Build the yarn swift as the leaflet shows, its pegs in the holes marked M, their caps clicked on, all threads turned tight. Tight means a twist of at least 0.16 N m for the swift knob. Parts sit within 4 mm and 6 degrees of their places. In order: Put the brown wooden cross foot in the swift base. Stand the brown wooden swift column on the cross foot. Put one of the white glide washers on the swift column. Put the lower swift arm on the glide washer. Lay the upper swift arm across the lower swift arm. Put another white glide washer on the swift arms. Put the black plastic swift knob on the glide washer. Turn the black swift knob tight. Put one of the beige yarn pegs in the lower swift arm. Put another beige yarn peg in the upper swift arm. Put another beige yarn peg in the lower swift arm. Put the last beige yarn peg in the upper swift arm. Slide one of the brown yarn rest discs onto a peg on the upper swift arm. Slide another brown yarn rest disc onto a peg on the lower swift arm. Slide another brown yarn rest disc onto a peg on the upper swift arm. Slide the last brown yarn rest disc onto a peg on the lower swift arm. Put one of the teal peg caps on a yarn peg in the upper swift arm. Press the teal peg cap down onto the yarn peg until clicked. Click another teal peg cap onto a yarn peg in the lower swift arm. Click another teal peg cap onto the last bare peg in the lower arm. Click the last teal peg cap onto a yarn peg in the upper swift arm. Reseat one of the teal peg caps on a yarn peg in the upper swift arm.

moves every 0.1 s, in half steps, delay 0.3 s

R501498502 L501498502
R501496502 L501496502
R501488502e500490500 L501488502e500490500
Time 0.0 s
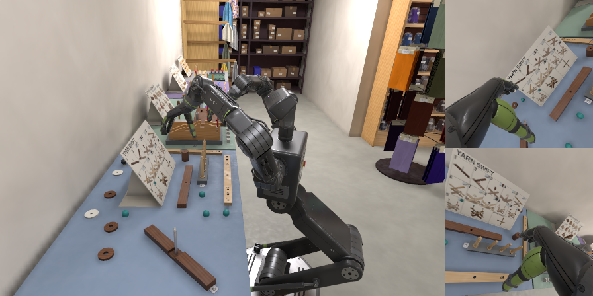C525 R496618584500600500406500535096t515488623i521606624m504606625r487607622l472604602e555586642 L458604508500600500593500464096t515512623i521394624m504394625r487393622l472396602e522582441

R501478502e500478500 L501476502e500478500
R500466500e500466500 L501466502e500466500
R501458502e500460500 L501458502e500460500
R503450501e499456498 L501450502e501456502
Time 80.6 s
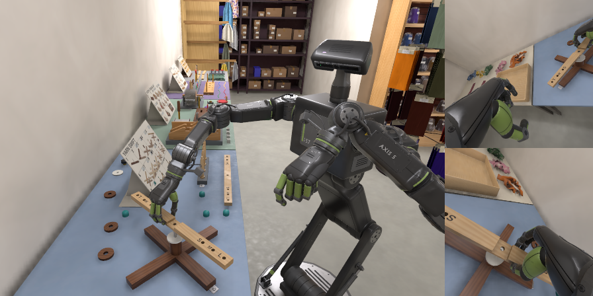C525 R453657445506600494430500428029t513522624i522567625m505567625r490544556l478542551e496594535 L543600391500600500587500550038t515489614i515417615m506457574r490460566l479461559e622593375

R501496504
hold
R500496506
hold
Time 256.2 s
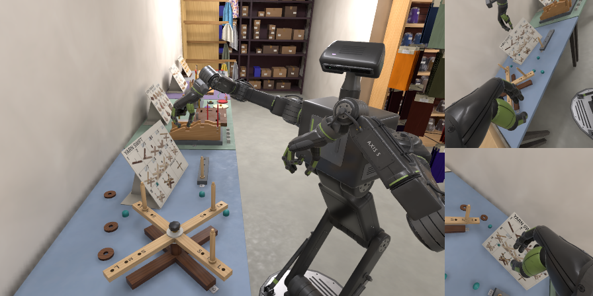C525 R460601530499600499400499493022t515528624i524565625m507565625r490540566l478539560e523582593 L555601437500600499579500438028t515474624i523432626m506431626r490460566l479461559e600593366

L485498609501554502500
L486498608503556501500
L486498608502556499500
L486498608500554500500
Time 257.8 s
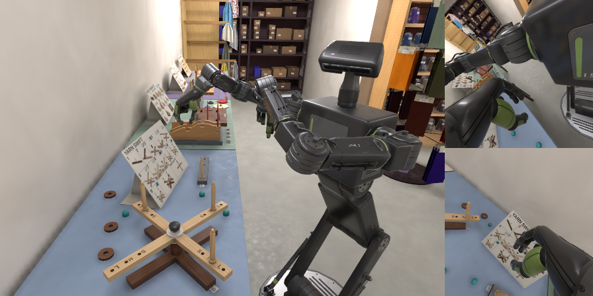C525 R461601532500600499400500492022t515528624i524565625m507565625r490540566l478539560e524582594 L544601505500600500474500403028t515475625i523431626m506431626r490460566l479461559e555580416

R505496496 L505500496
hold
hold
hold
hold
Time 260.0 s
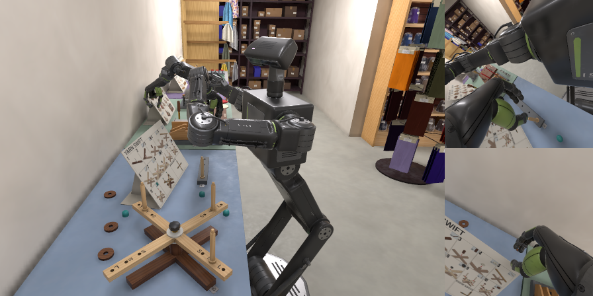C525 R411601597500600499401500514022t515528624i524565625m507565625r490540566l478539560e486582644 L486601552500600500454500411028t515475625i523431626m506431626r490460566l479461559e478581463

B514481489
B507490495
hold
hold
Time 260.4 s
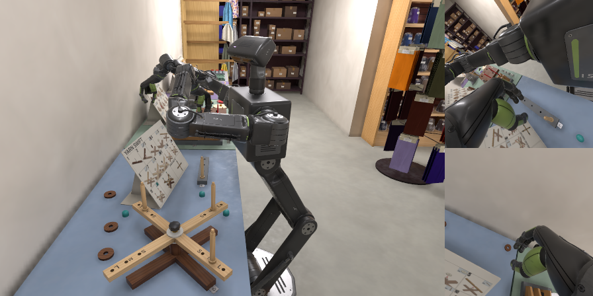C525 R403601613500600499402500519022t515528624i524565625m507565625r490540566l478539560e479582656 L475601564500600500450500413028t515475625i523431626m506431626r490460566l479461559e463581475

hold
hold
hold
hold
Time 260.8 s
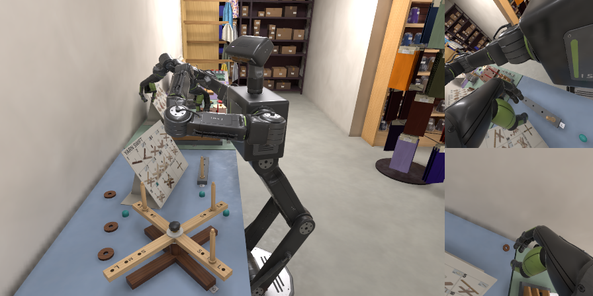C525 R403600612499600500402499519022t515528624i524565625m507565625r490540566l478539560e479582656 L476601564500600500450500414028t515475625i523431626m506431626r490460566l479461559e462581476

hold
hold
hold
hold
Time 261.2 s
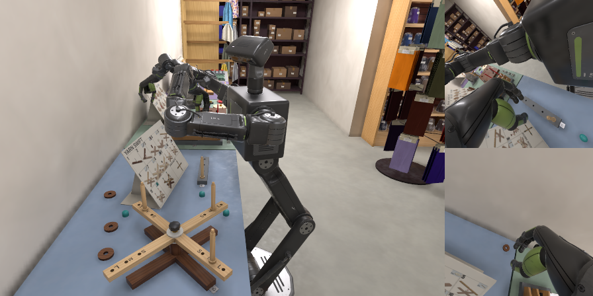C525 R402601613500600499402500519022t515528624i524565625m507565625r490540566l478539560e479582656 L475601565500600500450500414028t515475625i523431626m506431626r490460566l479461559e462581476

L504520499e500502494
L504546501e501496485
L504572501e502494480
L504586499e503490478
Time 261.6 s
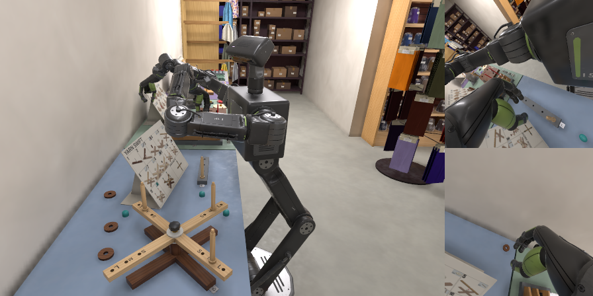C525 R403600613499600500402500519022t515528624i524565625m507565625r490540566l478539560e479582656 L475603565500600500450500414028t515475625i523431626m506431626r490460566l479461559e462581476

L506596498e502492482
L505600496e499514492
L506598498502502499500
L506594500
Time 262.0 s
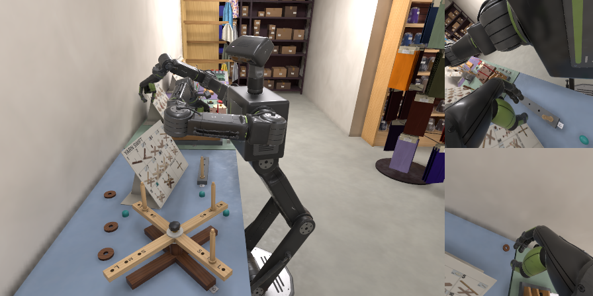C525 R403601613500600500402500519022t515528624i524565625m507565625r490540566l478539560e479582656 L475621565500600499450500414028t515475625i523431626m506431626r490460566l479461559e463579471

L504580501
L504566499e501556502
L504552499e503562503
L504536499e503544503
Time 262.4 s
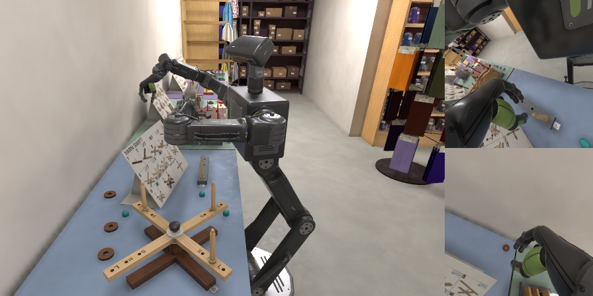C525 R402601613500600500402500519022t515528624i524565625m507565625r490540566l478539560e479582656 L476641565501600500449500414028t515475625i523431626m506431626r490460566l479461559e462589471

L504518499e501516504
Le501508502
hold
hold
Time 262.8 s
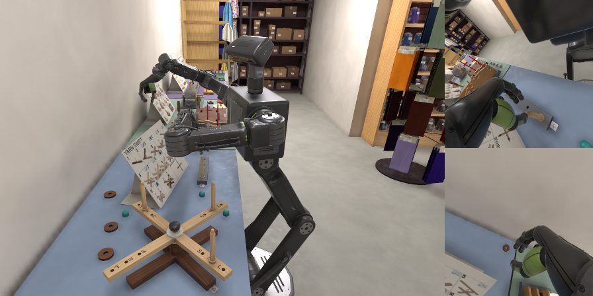C525 R403601613500600500402500519022t515528624i524565625m507565625r490540566l478539560e479582656 L476650565500600500449500414028t515475625i523431626m506431626r490460566l479461559e463598471

L497516497e503524503
L492538496e508548504
L492548496501500502500e512562504
L497548497e514560504
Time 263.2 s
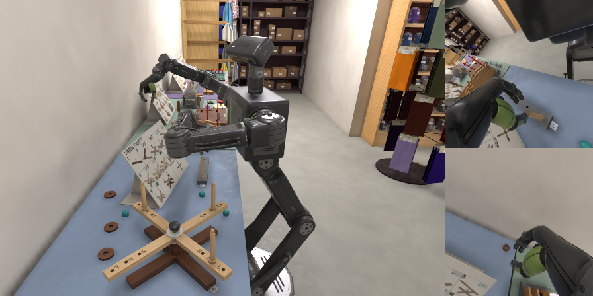C525 R403600613499600500402500519022t515528624i524565625m507565625r490540566l478539560e479582656 L476652565500600500449500414028t515475625i523431626m506431626r490460566l479461559e463600471

L501538497e511542502
L502526499
L502514499
hold
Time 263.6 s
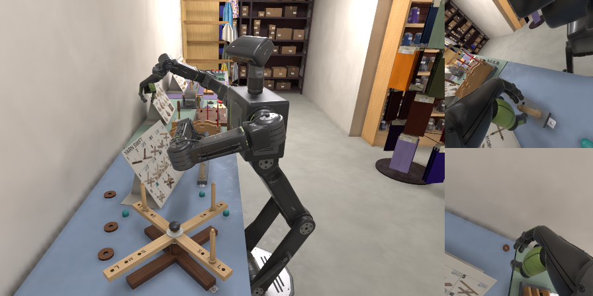C525 R402601613500600500402500519022t515528624i524565625m507565625r490540566l478539560e479582656 L475662565500600500449500414028t515475625i523431626m506431626r490460566l479461559e466612471

hold
hold
Lt500488500i500512500m500512500
Lt500495499i500503499m500503499
Lt500495499i500505499m500504499
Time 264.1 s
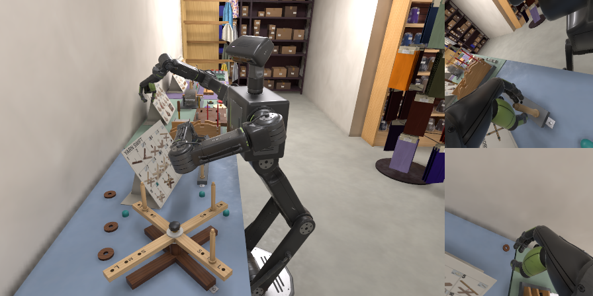C525 R403601613500600500402500519022t515528624i524565625m507565625r490540566l478539560e479582656 L475664565500600500449500414028t515475625i523431626m506431626r490460566l479461559e466613471

Lt500497500i500503500m500503500
Lt500495500i500505500m500505500
Lt500498500i500503500
Lm500501499
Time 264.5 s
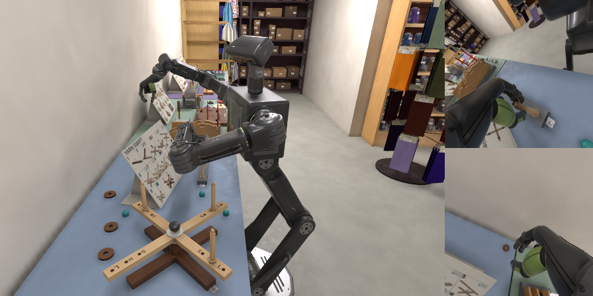C525 R403601613500600500402500519022t515528624i524565625m507565625r490540566l478539560e479582656 L475664565500600500449500414015t515468624i524438625m506438625r490460566l479461559e466613471

Lt500495498i500502499m500502499r500500499l500500499
Lt501490497i499504499m500504498r500500497l500500497
Lt501489496i499505498m500505498
Lt501490497r500500497
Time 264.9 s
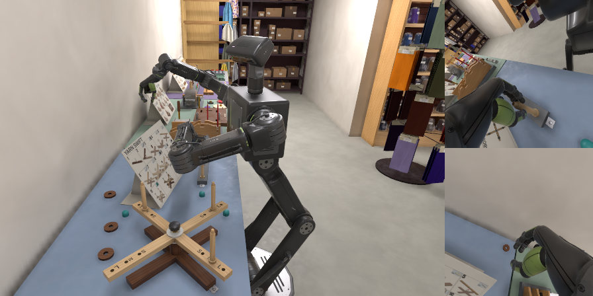C525 R403601613500600500402500519022t515528624i524565625m507565625r490540566l478539560e479582656 L475664565500600500449500414011t515466624i524441625m506440625r490460566l479461559e466613471

Li499505498r500500497l501499498
Ll501499498
Lr500500497l501499498
Lr500500497l500500498
L501482497
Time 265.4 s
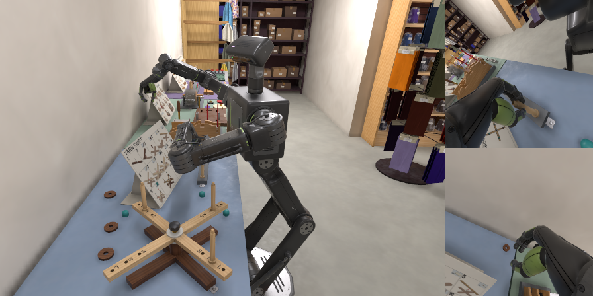C525 R403601613500600500402500519022t515528624i524565625m507565625r490540566l478539560e479582656 L475664565500600500449500414008t515464624i523441625m506441625r490460562l479460556e466613471

L501456497r500499497l500500498
L503426497
L502400495
L496396476500496500500r499499499l500499499e488432479
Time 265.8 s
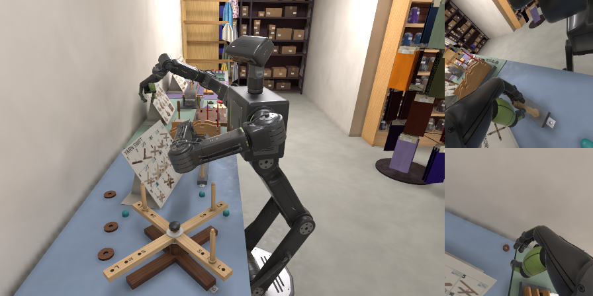C525 R402601613500600500402500519022t515528624i524565625m507565625r490540566l478539560e479582656 L474660565500600500449500414008t515464624i523441625m506441625r490460558l479460553e466611471

L487408443500490500500e497434448
L476434413500480500500e512454411
L470466394499474498500t500491497r500498499l500499499
L469486384501472497500
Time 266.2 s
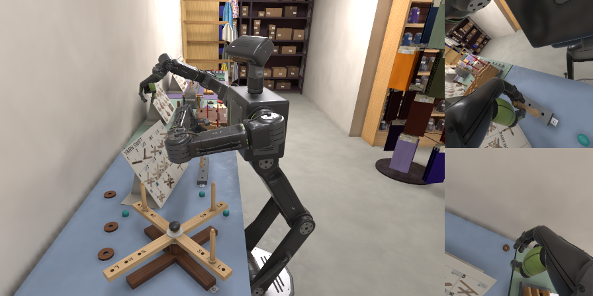C525 R403601613500600499402500519022t515528624i524565625m507565625r490540566l478539560e479582656 L473639559499600500452500412008t515464624i523441625m506441625r490458557l478459552e464598464

L469494384502472499500
L467494385500472500500
L467494385499472498500e565494406
L467494386499474498500
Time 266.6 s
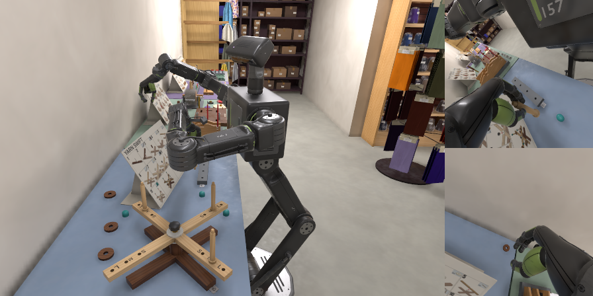C525 R402600613500600500402500519022t515528624i524565625m507565625r490540566l478539560e479582656 L466635535500600502471501404008t515464624i523441625m506441625r490457556l478458551e473597440

L467494385500474500500
L467494385500472500500
L466494383500472500500
L466494383500474500500e574492449
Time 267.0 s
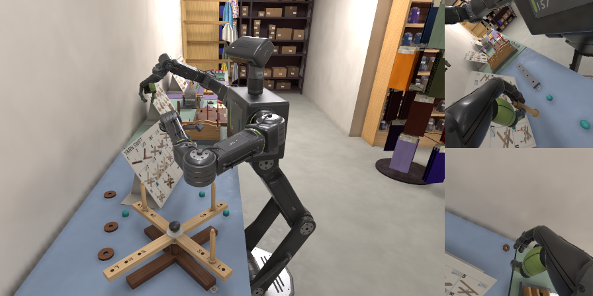C525 R403601613500600499402500519022t515528624i524565625m507565625r490540566l478539560e479583656 L458634510500600502491502400008t515464624i523441625m506441625r490457556l478458551e488597421

L467494385500474500500e565488461
L467494385500472500500
L467494385500472500500
L467492385500472500500
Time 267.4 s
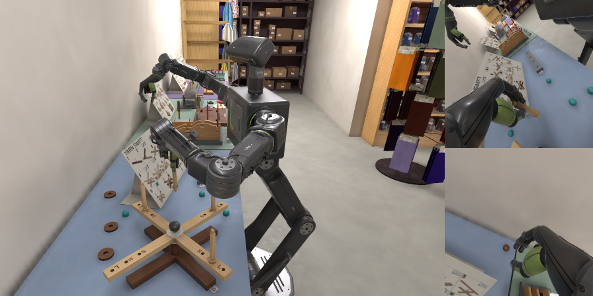C525 R403600613499600500402500519022t515528624i524565625m507565625r490540566l478539560e479582656 L450633485500600503512503401008t515464624i523441625m506441625r490457556l478458551e504595409

L467494385500472500500
L467494385500474500500
R502498499 L467494385500474500500e525492492
L467494385500472500500e517488494
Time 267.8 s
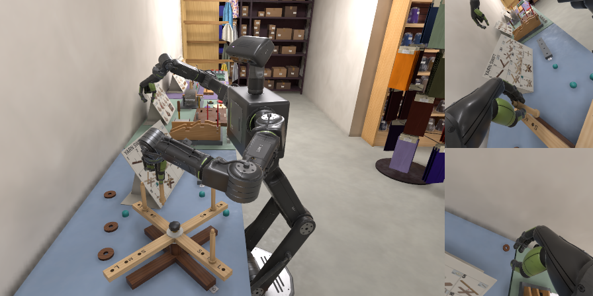C525 R403600613500600500402500519022t515528624i524565625m507565625r490540566l478539560e479582656 L443632460499600503532503405008t515464624i523441625m506441625r490457556l478458551e515595404

L467492385501472502500
L467492386501472502500
L467492386498472501500
L468494395498474501500
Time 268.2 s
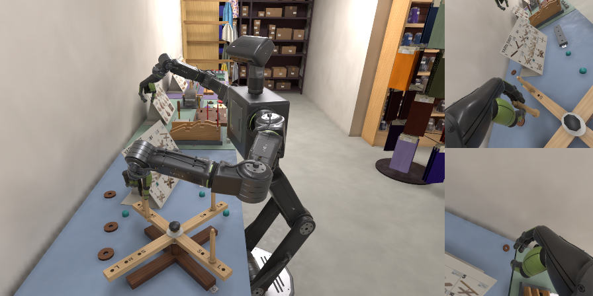C525 R402601613499600500402500519022t515528624i524565625m507565625r490540566l478539560e479582656 L435631435499600504551504414008t515464624i523441625m506441625r490457556l478458551e519594403

L471494409500478500500
L479502433500484500500
L490518463498492501500
L497522486
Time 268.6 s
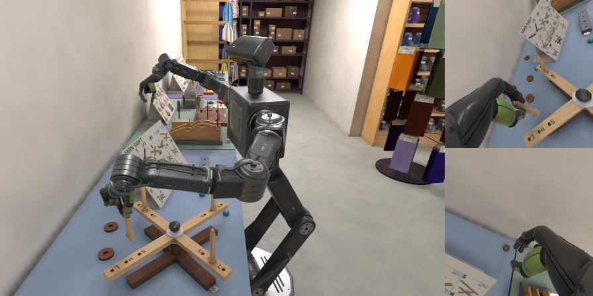C525 R403601613499600500402500519022t515528624i524565625m507565625r490540566l478539560e479582656 L428630412498600504566505425008t515464624i523441625m506441625r490457556l478458551e515593404

L501510497498498501500
hold
hold
hold
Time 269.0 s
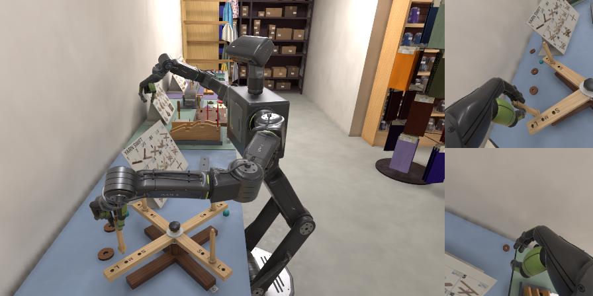C525 R403601613500600500402500519022t515528624i524565625m507565625r490540566l478539560e479582656 L427634406498600504569504428008t515464624i523441625m506441625r490457556l478458551e513594405

hold
L501498502
L501498504
hold
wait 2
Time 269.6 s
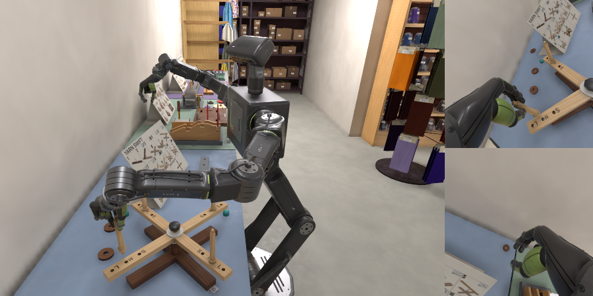C525 R403601613500600500402500519022t515528624i524565625m507565625r490540566l478539560e479582656 L427633406498600503570504428008t515464624i523441625m506441625r490457556l478458551e513594405

L507506496
L514514491499500503500
L516518490
L516516490
L509508495e506494498
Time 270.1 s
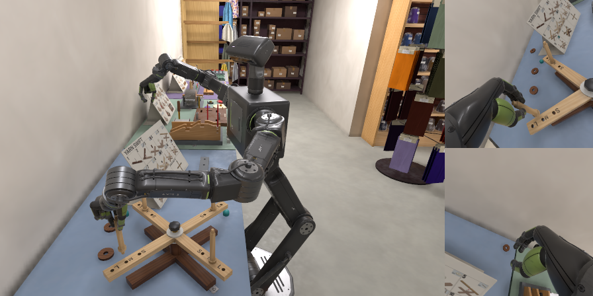C525 R402601613500600500402500519022t515528624i524565625m507565625r490540566l478539560e479582656 L427635406498600503570504428008t515464624i523441625m506441625r490457556l478458551e515595404

Le500496500
hold
hold
L504500501
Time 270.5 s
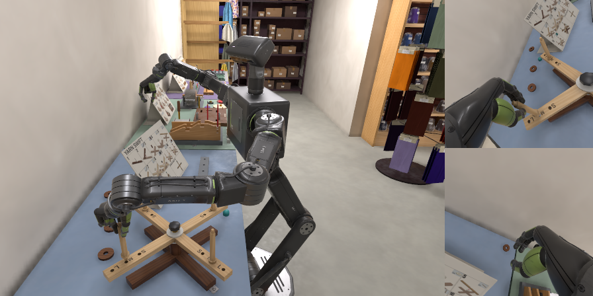C525 R403601613500600500402500519022t515528624i524565625m507565625r490540566l478539560e479582656 L429638404497600503570504428008t515464624i523441625m506441625r490457556l478458551e517595404

L504502501
L504502499501500502500
L502504499
L503506501
